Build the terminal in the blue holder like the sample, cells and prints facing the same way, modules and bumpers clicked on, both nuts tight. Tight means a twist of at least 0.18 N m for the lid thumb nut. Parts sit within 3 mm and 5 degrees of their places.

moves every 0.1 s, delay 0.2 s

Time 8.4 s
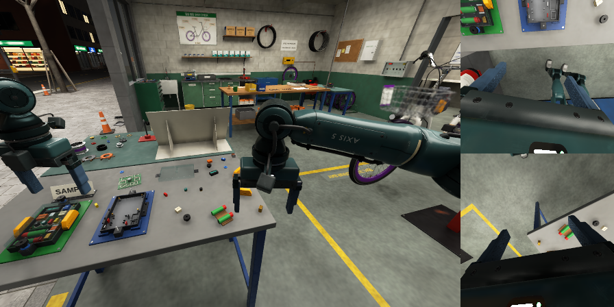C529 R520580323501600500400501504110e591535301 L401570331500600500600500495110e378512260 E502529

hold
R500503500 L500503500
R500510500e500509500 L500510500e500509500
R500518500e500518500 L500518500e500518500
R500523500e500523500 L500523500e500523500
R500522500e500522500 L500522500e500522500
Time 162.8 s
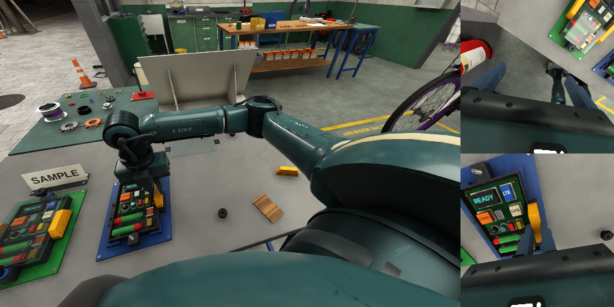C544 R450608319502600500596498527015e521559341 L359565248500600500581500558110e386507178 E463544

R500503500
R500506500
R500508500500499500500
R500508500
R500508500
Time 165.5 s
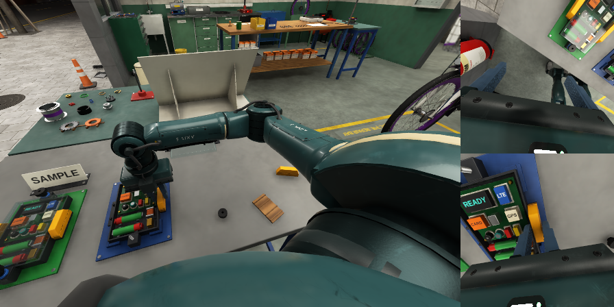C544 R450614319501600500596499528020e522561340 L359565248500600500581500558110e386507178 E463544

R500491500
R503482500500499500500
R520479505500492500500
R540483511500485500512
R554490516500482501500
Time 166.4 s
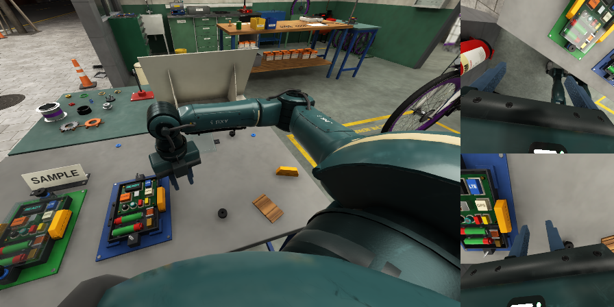C544 R471605325500600501586499551032e544557345 L359565248500600500581500558110e386507178 E463544

R562500517500480499500e567485482
R562500517500480500500e565484475
R562501518500480500500
R562500518500480499500
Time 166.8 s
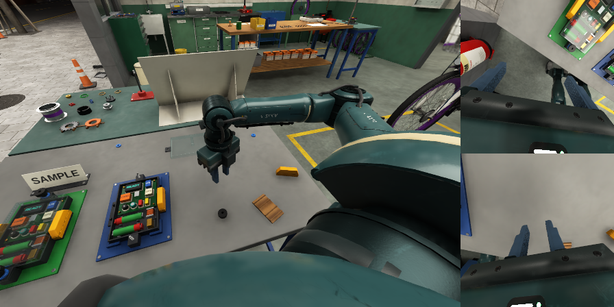C544 R498606332500600500567500574032e573552340 L359565248500600500581500558110e386507178 E463544

R562499517500479499500
R562500517500479500500
R561501517500480500500
R555503515500482499500
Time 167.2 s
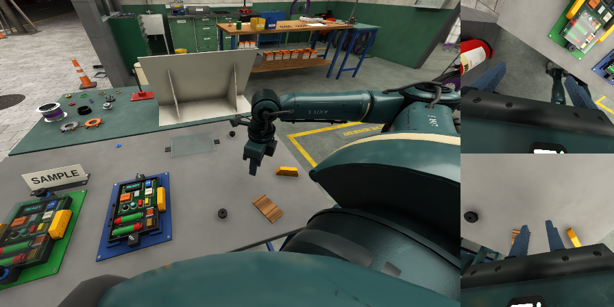C544 R524606340500600499542501591032e598544324 L359565248500600500581500558110e386507178 E463544

R546505513500485499500
R530508509500489499500
R516509505500493499500
R506507501
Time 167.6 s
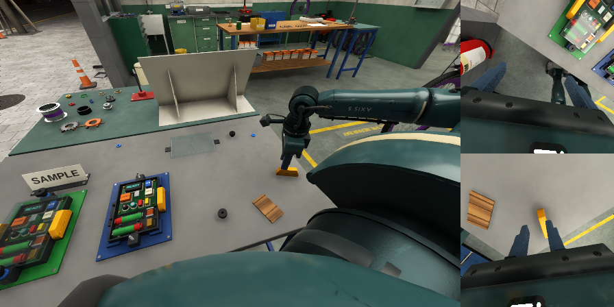C544 R547607346500600499518501598032e611537308 L359565248500600500581500558110e386507178 E463544

R502503500500499500500
hold
hold
hold
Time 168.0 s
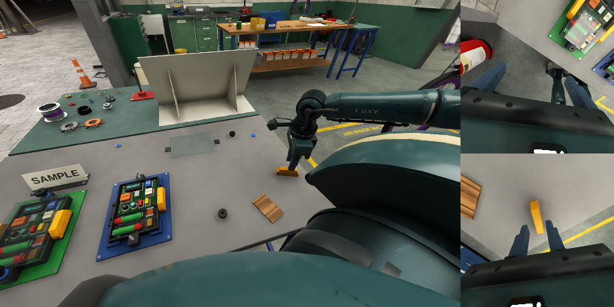C544 R552610347500600499511501599032e612536306 L359565248500600500581500558110e386507178 E463544

hold
R499499501
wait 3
R501504500
R501509500
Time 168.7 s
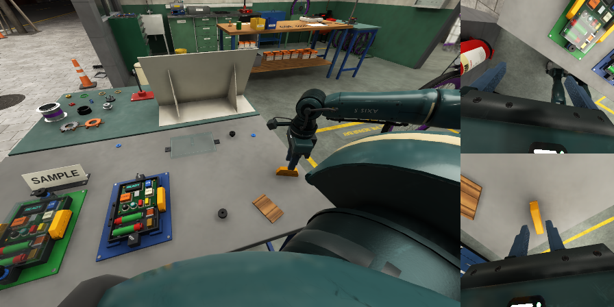C544 R551609347500600499511501599032e612536306 L359565248500600500581500558110e386507178 E463544

R501515500
R501518500
R501515500
R500509500
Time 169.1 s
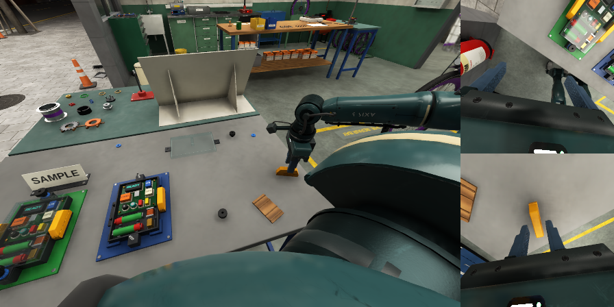C544 R552614347500600499511501599032e611536307 L359565248500600500581500558110e386507178 E463544

hold
R500501500
hold
R500500500500501500468
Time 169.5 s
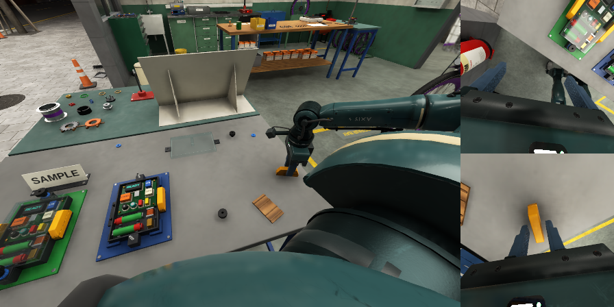C544 R552617347500600499511501599032e611537308 L359565248500600500581500558110e386507178 E463544

hold
hold
hold
hold
hold
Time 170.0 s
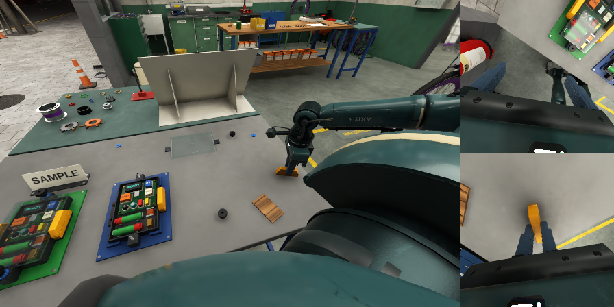C544 R552617347500600499512501599016e611537308 L359565248500600500581500558110e386507178 E463544

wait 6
R501492500
R498483499500501500500e504502495
R486473496500505500500
R472467492500510500500
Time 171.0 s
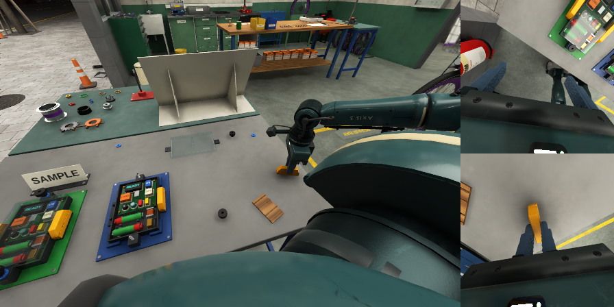C544 R552615347500600499512501599015e611536307 L359565248500600500581500558110e386507178 E463544

R456474487500513500500
R444485484500514500500
R438494483500515500500
R436499483500515500500
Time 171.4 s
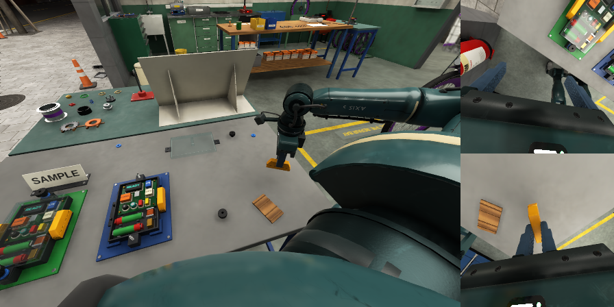C544 R538604343500600499527501596015e608539312 L359565248500600500581500558110e386507178 E463544

R437500483500515501500
R437500483500516501500
R438500482500516500500e438515533
R437501482500515500500e432512527
